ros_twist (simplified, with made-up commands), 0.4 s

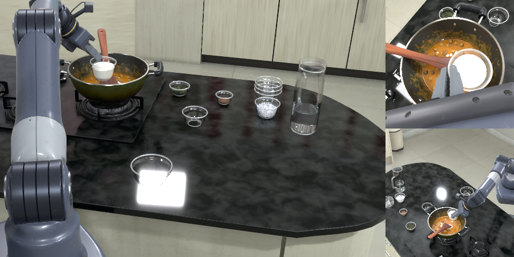R 478 572 181, 63 -2 -77, 5 -100 6, 5. Camera -256 -894 861, 52 70 -49, 81 -58 4

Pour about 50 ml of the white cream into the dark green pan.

twist: {linear: {x: 0.005, y: 0.000, z: 0.006}, angular: {x: 0.12, y: 0.22, z: 0.00}}
gripper: {position: 0.000}
